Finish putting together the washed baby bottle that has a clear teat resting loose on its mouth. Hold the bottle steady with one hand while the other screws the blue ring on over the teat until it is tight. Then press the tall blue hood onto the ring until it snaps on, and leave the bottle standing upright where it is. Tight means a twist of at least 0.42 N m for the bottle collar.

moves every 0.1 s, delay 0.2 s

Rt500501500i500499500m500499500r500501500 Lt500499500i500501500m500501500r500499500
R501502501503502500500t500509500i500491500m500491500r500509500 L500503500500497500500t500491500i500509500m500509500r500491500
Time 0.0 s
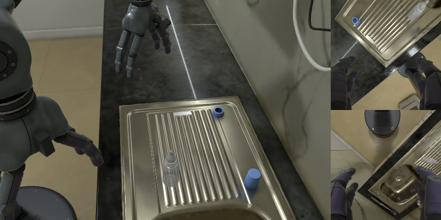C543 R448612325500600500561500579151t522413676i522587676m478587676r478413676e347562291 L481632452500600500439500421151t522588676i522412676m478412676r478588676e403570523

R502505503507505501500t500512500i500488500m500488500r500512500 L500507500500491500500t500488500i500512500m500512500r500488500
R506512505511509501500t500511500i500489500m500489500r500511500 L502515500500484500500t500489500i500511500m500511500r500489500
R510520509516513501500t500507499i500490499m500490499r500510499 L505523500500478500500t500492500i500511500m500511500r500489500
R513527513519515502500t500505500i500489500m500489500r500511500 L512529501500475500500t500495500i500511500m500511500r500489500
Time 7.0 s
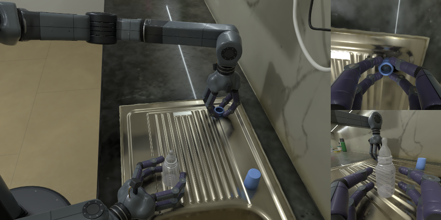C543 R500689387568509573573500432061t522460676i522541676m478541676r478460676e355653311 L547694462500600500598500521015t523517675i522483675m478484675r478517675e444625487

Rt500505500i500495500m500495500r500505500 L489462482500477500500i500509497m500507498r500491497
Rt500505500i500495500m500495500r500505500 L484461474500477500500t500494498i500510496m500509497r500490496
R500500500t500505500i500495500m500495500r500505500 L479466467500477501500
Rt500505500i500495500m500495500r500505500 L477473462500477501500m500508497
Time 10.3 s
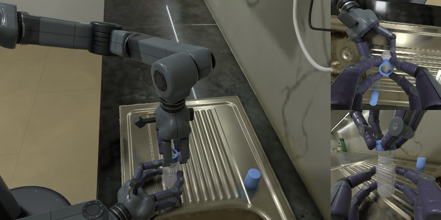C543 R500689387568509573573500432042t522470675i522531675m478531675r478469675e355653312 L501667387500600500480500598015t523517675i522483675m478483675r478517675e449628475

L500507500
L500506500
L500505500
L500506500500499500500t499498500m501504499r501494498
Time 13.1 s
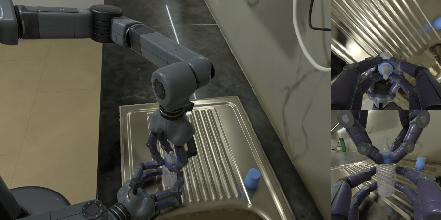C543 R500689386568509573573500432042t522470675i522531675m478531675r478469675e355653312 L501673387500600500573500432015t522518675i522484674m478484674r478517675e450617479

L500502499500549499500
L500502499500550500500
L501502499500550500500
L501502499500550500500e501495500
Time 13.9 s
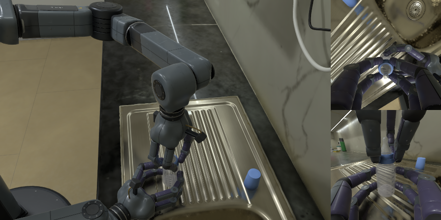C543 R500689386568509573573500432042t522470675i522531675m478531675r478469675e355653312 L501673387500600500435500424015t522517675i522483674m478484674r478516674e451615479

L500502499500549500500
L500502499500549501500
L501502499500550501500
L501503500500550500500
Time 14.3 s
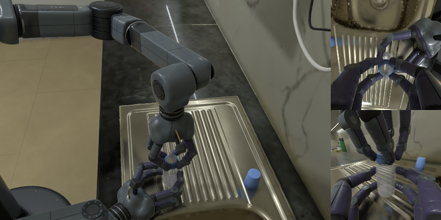C543 R500689386568509573573500432042t522470675i522531675m478531675r478469675e355653312 L501673387501600500401501489014t522518675i522484674m478484674r478517675e451615480

L500502500500549500500
L500502500500535500500
L500502499500515500500
hold
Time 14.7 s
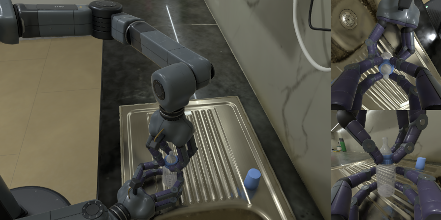C543 R500689386568509573573500432042t522470675i522531675m478531675r478469675e355653312 L501673387500600500415500553014t522518675i522484674m478485674r478517675e451614480

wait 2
L501501500t500499500i500502499m500502500r500497499
Lt500502500i500497500m500497501r500502500
Lt500506501i500493501m500492502r500506501
L500500500t500506501i500492502m500491502r500507501
L500500500500496501500t500506501i500492501m500491501r500507501
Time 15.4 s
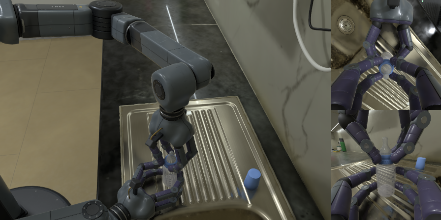C543 R500689386568509573573500432042t522470675i522531675m478531675r478469675e355653312 L501673387501600500423500563017t522519675i522483674m478484674r478518675e451614480

L500500500500479501500i500496501m500496501r500504501
L500500499500461500500t500501500i500499500m500499500r500501500
L500500499500453500500
L500500500500452500500t500499500
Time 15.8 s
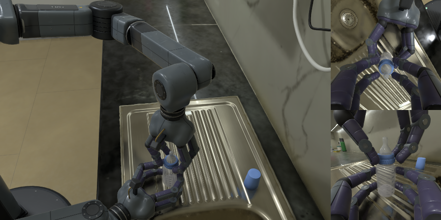C543 R500689386568509573573500432042t522470675i522531675m478531675r478469675e355653312 L501673387500600500410500544031t522525676i522475676m478475676r478525676e451614480

L500501500500452500500
L500501500500452500500
L500501500500452500500
L500501500500452500500
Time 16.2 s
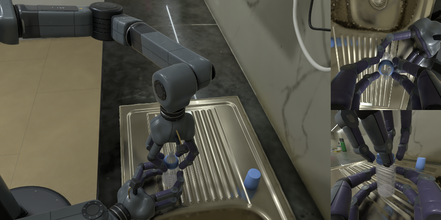C543 R500689386568509573573500432042t522470675i522531675m478531675r478469675e355653312 L501673387500600500404500471030t522525676i522475676m478475676r478525676e451615479

L500500500500451500500e500498501
L500500500500451499500
L500500500500452499500
L500501500500452500500
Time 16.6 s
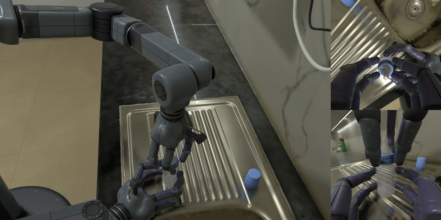C543 R500689386568509573573500432042t522470675i522531675m478531675r478469675e355653312 L501673387500600500450500413030t522524676i522475676m478475676r478525676e451616480

L501500500500452500500
L501500500500452500500
L500501500500452500500
L500501500500452500500
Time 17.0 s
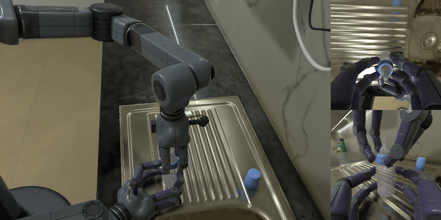C543 R500689386568509573573500432042t522470675i522531675m478531675r478469675e355653312 L501673387500600500522500402030t522524676i522475676m478475676r478525676e451616480

L500500499500452500500
L500500499499451500500
L500500500500451500500
L500500500500452500500
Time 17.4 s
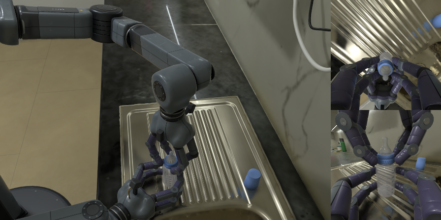C543 R500689386568509573573500432042t522470675i522531675m478531675r478469675e355653312 L501674387500600500583500443030t522524676i522475676m478475676r478525676e450617479

L500500500500452500500
L500500500500452500500
L500500500500452500500
L500500500500452500500
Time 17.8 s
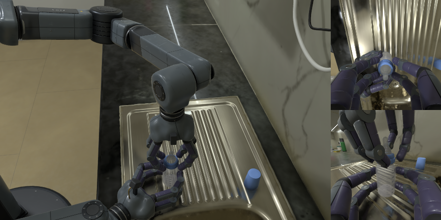C543 R500689386568509573573500432042t522470675i522531675m478531675r478469675e355653312 L501674387500600500599500515030t522524676i522475676m478475676r478525676e450618479

L500500500500453500500e500500500
L500501500500468501500
hold
hold
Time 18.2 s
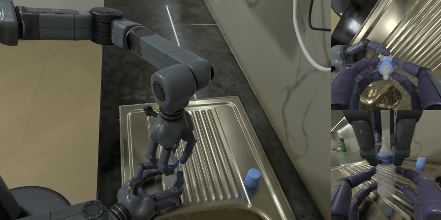C543 R500689386568509573573500432042t522470675i522531675m478531675r478469675e355653312 L501674387500600500565499576030t522524676i522475676m478475676r478525676e450619479

Lt500498500i500503500m500503500r500498500
Lt500495500i500505500m500505500r500495500
Li500505500m500505500
Lt500495500i500505500m500505500r500495500
Lt500500501i500501500m500505500r500495500
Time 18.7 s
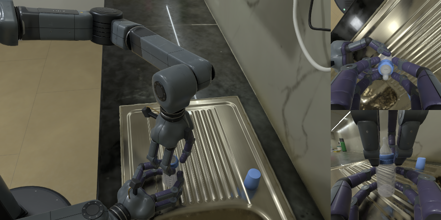C543 R500689386568509573573500432042t522470675i522531675m478531675r478469675e355653312 L501674387500600500562500578028t522523676i522476676m478476676r478524676e450619479

Lt500501500m500502500r500499500
Lt500494498i500509497m500508497r500492497
Lt500487494i500518493m500516493r500484493
Lt500486494i500519492m500518492r500482492
Lt500488495r500483493
Lt500487495i500519492m500519492r500482493
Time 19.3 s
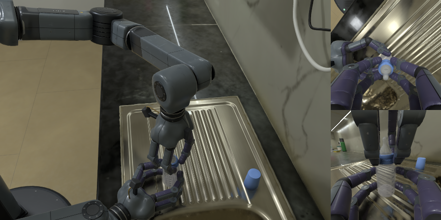C543 R500689386568509573573500432042t522470675i522531675m478531675r478469675e355653312 L501674387500600500562500578018t522519676i522481676m478482676r478518675e450619479

Lt499486494i500522491m500521491r500480491
Lt499484494i500524490m500523490r500477491
hold
Lt499484493r500478490
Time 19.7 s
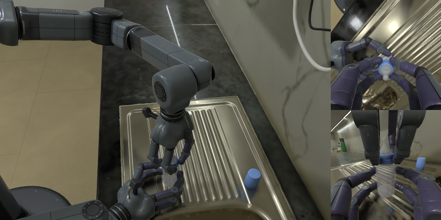C543 R500689386568509573573500432042t522470675i522531675m478531675r478469675e355653312 L501674387500600500562500578015t523517675i522483675m478483675r478517675e450619479

hold
L501498500
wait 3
L500499500500520499500
L500499500500542499500
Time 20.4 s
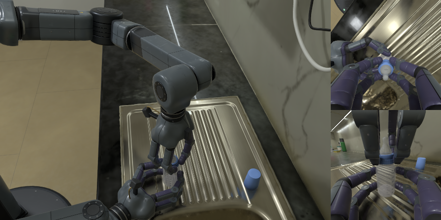C543 R500689387568509573573500432042t522470675i522531675m478531675r478469675e355653312 L501674387499600500562500578015t523517675i522482675m478483675r478516675e450619479

L500499500500549500500t499486494i500521491m500520491r500481492
L500500500500549500500t499485494i500524490m500523490r500479491
L500501500500550500500
L500501500500550500500
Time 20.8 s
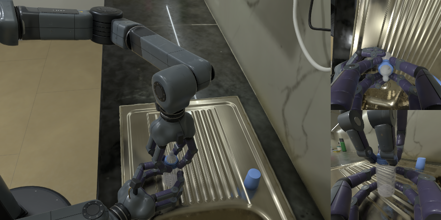C543 R500689387568509573573500432042t522470675i522531675m478531675r478469675e355653312 L501674387500600500596500529015t523517675i522482675m478483675r478516675e450619479

L500501500500549500500
L500501500500549500500
L500501499500550500500
L501501499500550500500
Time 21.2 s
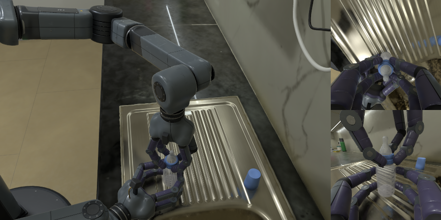C543 R500689387568509573573500432042t522470675i522531675m478531675r478469675e355653312 L501674387500600500593500463015t523517675i522482675m478484675r478516675e450618479

L501501500499549500500
L500501500499549500500
L500501499500550500500
L501501499500550500500
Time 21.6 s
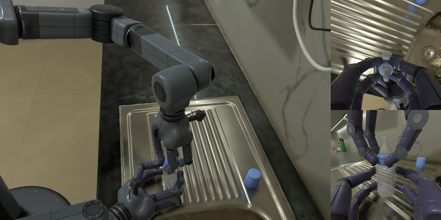C543 R500689387568509573573500432042t522470675i522531675m478531675r478469675e355653312 L501674387500600500533500406015t523517675i522483675m478484675r478516675e450617479

L501501499500549500500
L500501500500549500500
L500501500500550500500
L501501500500550500500
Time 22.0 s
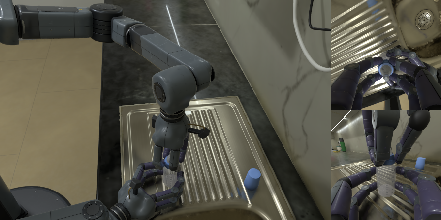C543 R500689386568509573573500432042t522470675i522531675m478531675r478469675e355653312 L501674387500600500458501409015t523517675i522483675m478484675r478517675e451617479

L501501499500548501500e501495500
L500501499500541501500
L500501500499534500500i501523490m501520491r501478490
Ri501457481m501457481r501544479 L500500500499527500500
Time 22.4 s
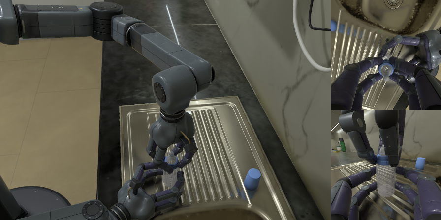C543 R500689386568509573573500432042t522470675i522531675m478531675r478469675e355653312 L501674387500600501408500461014t523516675i522483675m478485674r478517675e451615479

L500500500500520500500i501524489m501518492r501478490
L500500499500513500500i501524489m501517492r501477489
L500500499500508500500i501524489m501517492r501477489
R500500500500500500500 L500500500500499500500i501524489m501517492r501477489
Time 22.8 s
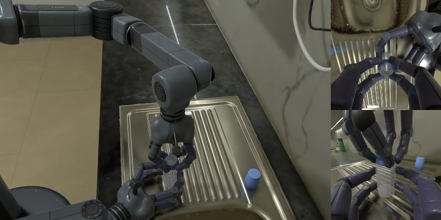C543 R501689386569509572572500431042t522470675i522531675m478531675r478469675e355653311 L501675387500600500400500494013t525515675i522483675m478487674r478517675e451615480

Li502524489m502516493r502477490
Li502524489m502517493r502478490
L500500500500502500500i502524489m502517493r502478490
Lt496486493i502524489m502517492r502478490
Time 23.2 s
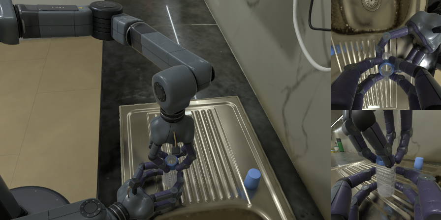C543 R501689386570509571571500430042t522470675i522531675m478531675r478469675e354654311 L501675387500600500400500495013t525515675i522483675m478487674r478516674e451615480

Li502524489m502517492r502478490
L500500500500505500500i502524489m502517492r502478490
L500501500500509500500i502524489m502517492r502478490
L500501500500511500500i502524489m502517493r502477490
L499501500500510500500i502525489m503516493r502477490
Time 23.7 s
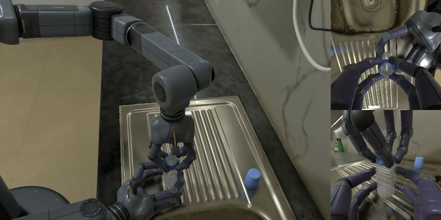C543 R501689386570509571571500430042t522470675i522531675m478531675r478469675e354654311 L501675387500600500400500497013t524515675i522483675m478487674r478516674e451615480

Rt500532487i501458483m501457482r501544479 L499501500500507500500i503525489m503516493r503477490
Lt496487494i503525489m503516493r503477490
Li503525489m503516493r503477490
Li503525489m503516493r503477490
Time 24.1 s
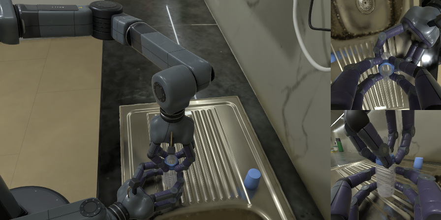C543 R501689386570509570571500429042t522469675i522530674m478531675r478469675e354654311 L501675387500600500400500507013t524515674i522482675m478487674r478516675e451615480

Lt497489495i503522491m503514494r503480492
L500500500500494500500t499495498i501509497m501506498r501492497
L500500500500484500500t500501500i500499500m500499500r500501500
L500500500500486501500t500502500i500498500m500498500r500502500
Ri501457482m501457482r501544479 L500500500500493501500t499502500i500497500m500498500r500503500
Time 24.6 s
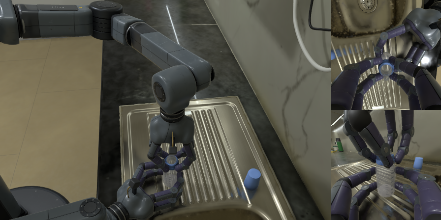C543 R501689386570509571571500429042t522470675i522531675m478531675r478469675e354654311 L501675387501600500400501499014t525516675i522482675m478486674r478517675e451615480

L500500500500497500500t499503500i500496500m500497500r500504500
L500500500500498500500t498511500i500488500m500487500r500512500
L500498500500494500500t498522500i500479500m500476501r500520501
L500495500500489500500t498520500m500478501r500515501
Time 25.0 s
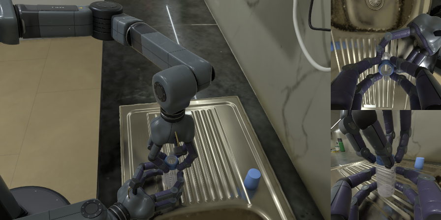C543 R501689386569509572572500431042t522470675i522531675m478531675r478469675e354653311 L501675387500600500401500487022t524519675i522478675m478483674r478521675e451615480

L500489500500483501500t499509501i500492501m500489501
L500484500499477502500
L501478500499474502500m500501500
L501474500499474501500t500499500m500501500
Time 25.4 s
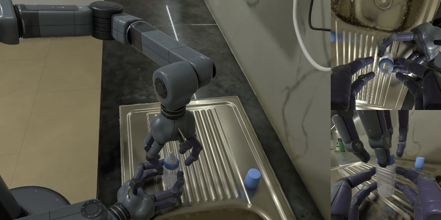C543 R501689386569509572572500431042t522470675i522531675m478531675r478469675e355653311 L501671387499600500406499467060t522539676i522461676m478461676r478537676e451615480

L503472500499474501500t500499500i500501500
L509473499499474502500
L517481499499474502500
L524490499499474501500
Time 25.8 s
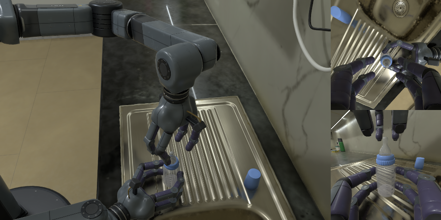C543 R501689386569509572572500431042t522470675i522531675m478531675r478469675e355653311 L503659387498600497427496432057t522538676i522462676m478462676r478537676e451613479

L528496499499474501500
L528501499499474500500
Ri501457482m501457481r501544479 L528504499498474500500
L529504499498474500500
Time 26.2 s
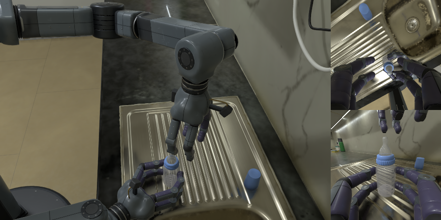C543 R501689386569509572572500431042t522470675i522531675m478531675r478469675e355653311 L513655386497600494460493408056t522538676i522462676m478462676r478537676e453612474

L529504499499474499500
L529504498499474499500
L529505498498474499500
Ri501457482m501457482r501544479 L528505498498474498500
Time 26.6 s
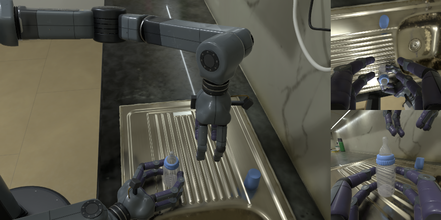C543 R501689386569509572572500431042t522470675i522531675m478531675r478469675e355653311 L526657386499600491500491400056t522537676i522462676m478462676r478537676e455612468

Ri501457482m501457482r501544479 L528506499498474498500
Ri501457482m501457482r501544479 L528509499499474498500
Ri501457482m501457482r501544479 L526512498499474498500
Ri501457482m501457482r501544479 L525514498499473497500
